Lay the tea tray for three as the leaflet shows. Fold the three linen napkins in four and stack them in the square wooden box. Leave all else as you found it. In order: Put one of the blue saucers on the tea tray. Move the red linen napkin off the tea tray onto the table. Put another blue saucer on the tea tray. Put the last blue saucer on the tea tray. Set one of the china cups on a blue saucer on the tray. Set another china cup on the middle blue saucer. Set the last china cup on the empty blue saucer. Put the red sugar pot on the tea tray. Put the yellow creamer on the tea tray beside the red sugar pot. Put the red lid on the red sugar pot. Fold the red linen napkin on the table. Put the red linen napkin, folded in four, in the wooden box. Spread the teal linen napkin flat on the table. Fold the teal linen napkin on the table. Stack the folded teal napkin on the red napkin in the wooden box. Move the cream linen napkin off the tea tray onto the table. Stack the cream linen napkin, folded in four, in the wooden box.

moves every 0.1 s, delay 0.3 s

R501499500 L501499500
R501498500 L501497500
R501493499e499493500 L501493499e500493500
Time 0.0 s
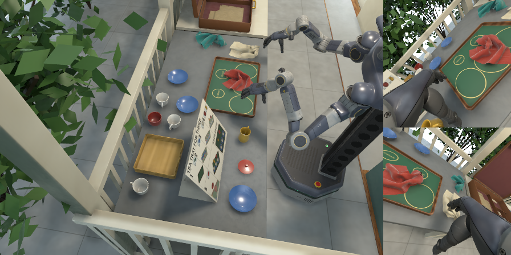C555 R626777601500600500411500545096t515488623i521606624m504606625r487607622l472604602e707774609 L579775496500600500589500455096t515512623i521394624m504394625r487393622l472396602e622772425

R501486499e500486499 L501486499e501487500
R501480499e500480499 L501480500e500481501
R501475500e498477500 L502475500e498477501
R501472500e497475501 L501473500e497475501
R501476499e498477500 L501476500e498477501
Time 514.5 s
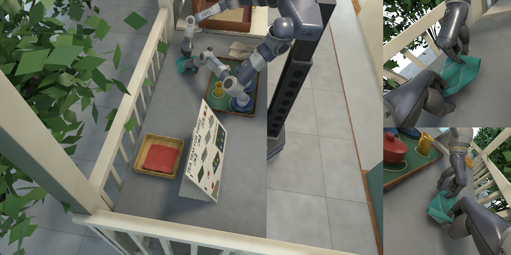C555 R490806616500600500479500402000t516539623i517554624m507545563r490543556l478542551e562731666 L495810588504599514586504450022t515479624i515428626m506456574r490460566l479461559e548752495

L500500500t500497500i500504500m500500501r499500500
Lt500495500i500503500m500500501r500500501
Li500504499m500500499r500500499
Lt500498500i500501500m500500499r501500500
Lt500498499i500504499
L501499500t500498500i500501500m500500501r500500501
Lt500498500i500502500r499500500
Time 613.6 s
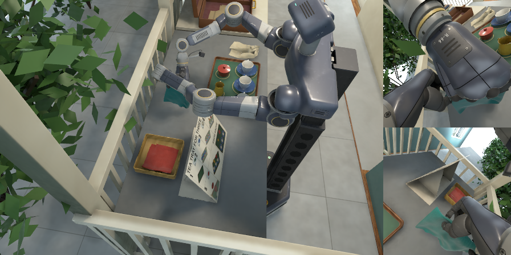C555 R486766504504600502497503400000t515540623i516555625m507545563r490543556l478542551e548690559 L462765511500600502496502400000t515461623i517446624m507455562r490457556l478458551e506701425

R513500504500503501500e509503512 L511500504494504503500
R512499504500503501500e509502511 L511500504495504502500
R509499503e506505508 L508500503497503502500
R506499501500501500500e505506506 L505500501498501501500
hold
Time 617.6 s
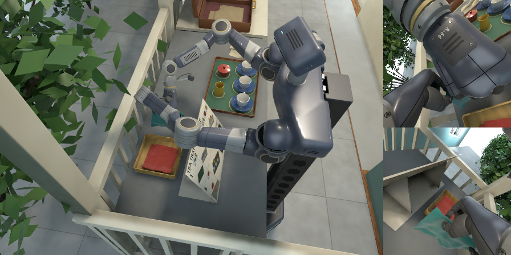C555 R471766462502600502496502400000t515540623i516555625m507545563r490543556l478542551e530691526 L445766468495599491493491401000t516461623i517446624m507455562r490457556l478458551e489698386

hold
hold
hold
R501502499 L501502499
R501505498 L501505499
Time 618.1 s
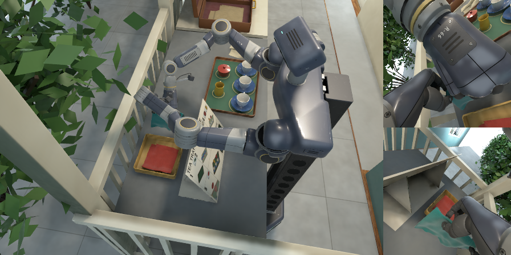C555 R471766462502600502496503400000t515540623i516555625m507545563r490543556l478542551e530691526 L445766468495599491493491401000t516461623i517446624m507455562r490457556l478458551e489698386

R501510498 L502510498
R501514498 L501514498
R502517498 L501516498
R501517498 L501517498
R501517496e495510495 L501517496
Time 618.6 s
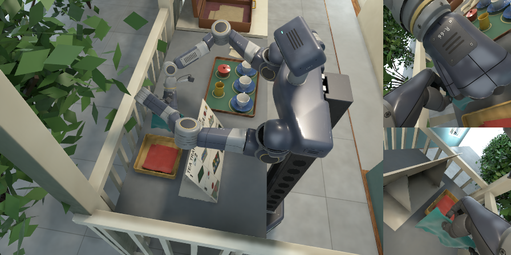C555 R471770462502600502496503400000t515540623i516555625m507545563r490543556l478542551e529694526 L445770467496599491493491401000t516461623i517446624m507455562r490457556l478458551e489700386

R501515494e494507493 L501516494
R500514491 L500514490e500506498
R500513488 L500513487e499504497
R499512486 L499511486e499507495
R499512486 L499512485e500509492
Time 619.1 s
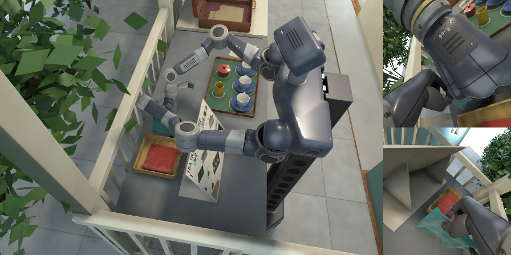C555 R471779460502600503496503400000t515540623i516555625m507545563r490543556l478542551e527699524 L445779466496599491493491401000t516461623i517446624m507455562r490457556l478458551e489706386

R499511486 L499511486e500509493
R499512486 L499512485499500500500
R499511486 L500510486
R499509488 L500509487
R500507491 L500507491
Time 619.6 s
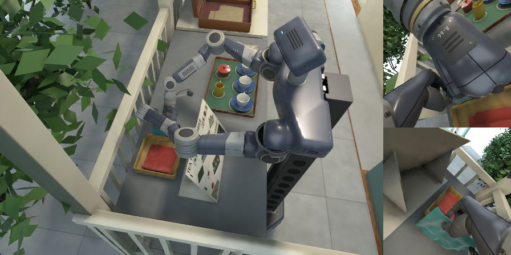C555 R469787452502600503496503400000t515540623i516555625m507545563r490543556l478542551e523704518 L443787457495599491493490401000t516461623i517446624m507455562r490457556l478458551e489709381

R500504494 L500504494
R501501497
hold
hold
hold
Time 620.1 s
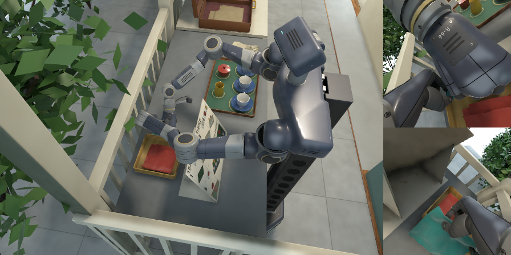C555 R468790448502600503496503400000t515540623i516555625m507545563r490543556l478542551e521706515 L442790453495599490493490401000t516461623i517446624m507455562r490457556l478458551e489711378

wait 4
R501500498 L501500497
R500501495 L501501495
R499503491 L500502491
R499504488 L499503488
R499504486 L499504486
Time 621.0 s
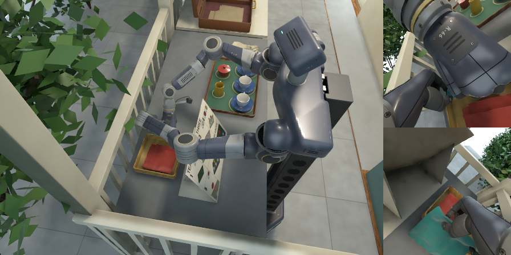C555 R468790447502600502496503400000t515540623i516555625m507545563r490543556l478542551e521707514 L442790452495599490493490401000t516461623i517446624m507455562r490457556l478458551e489711377

R498504485 L498504485
R498504485 L498504485
R498504486 L498504485
R498504485e494504485 L499504486e500501496
R498504485e494503484 L499504485
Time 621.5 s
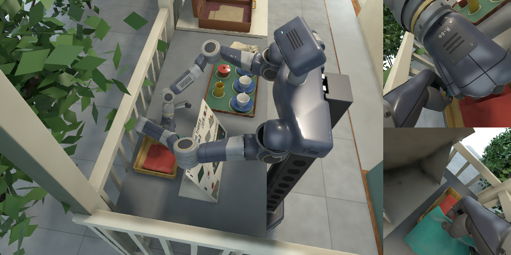C555 R467793440502600503496503400000t515540623i516555625m507545563r490543556l478542551e518710509 L441793446495599490493490401000t516461623i517446624m507455562r490457556l478458551e489713372

R497504486 L498504485
R497504486 L497504486
R497504486 L497503485
R496503486 L497503485
R497502486 L497503486
